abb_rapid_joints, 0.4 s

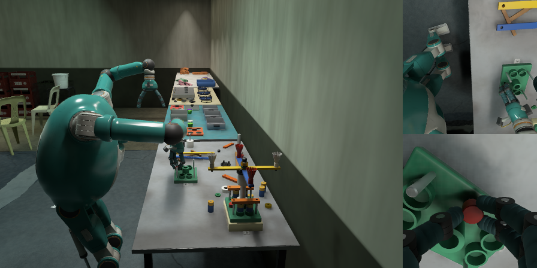R joints 93 29 -79 94 83 -81 -36, 426 30 860, 1 3 -100, -51 86 2, 12, tips 0 -14 145, 12 14 146, -12 15 147. L joints 113 112 -74 120 -53 96 23, 316 347 1133, 1 -20 -98, 97 -25 6, 126, tips 0 75 145, 12 -74 147, -12 -74 147. Torso joints 464. Base. Camera 223 -1492 1506, 20 94 -29, 98 -21 1
T_ROB_R: MoveAbsJ [93.0,29.3,-79.0,94.1,82.8,-81.2,-36.2], vmax, fine, tool0;
T_ROB_R: g_MoveTo 11.7;
T_ROB_R: Set_thumb [0.0,-14.3,144.9];
T_ROB_R: Set_index [11.5,14.3,146.2];
T_ROB_R: Set_middle [-11.5,14.7,146.5];
T_ROB_L: MoveAbsJ [112.7,112.2,-74.4,120.3,-53.5,95.7,22.6], vmax, fine, tool0;
T_ROB_L: g_MoveTo 126.1;
T_ROB_L: Set_thumb [0.0,75.1,145.4];
T_ROB_L: Set_index [11.5,-74.1,146.5];
T_ROB_L: Set_middle [-11.5,-74.1,146.5];
Set_torso [463.7];
Set_base [0.0,0.0,0.0];

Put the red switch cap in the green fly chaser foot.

T_ROB_R: MoveAbsJ [91.4,28.9,-79.7,93.4,81.3,-79.6,-36.7], vmax, fine, tool0;
T_ROB_R: g_MoveTo 0.5;
T_ROB_R: Set_thumb [0.0,0.5,138.0];
T_ROB_R: Set_index [11.5,2.5,141.4];
T_ROB_R: Set_middle [-11.5,1.9,141.6];
